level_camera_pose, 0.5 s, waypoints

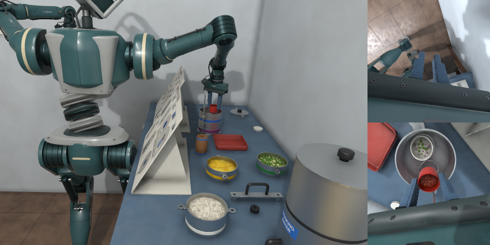R 170 391 1203, -1 100 1, -82 -1 57, 40. L -601 201 1430, 0 100 -1, 57 1 82, 18. Base. Camera 521, 2 38 93, 100 -5 0
R543598551499600501418499557040 L350550608500600499557501582018 B500500500

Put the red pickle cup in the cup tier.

R542606551500600501418499557028
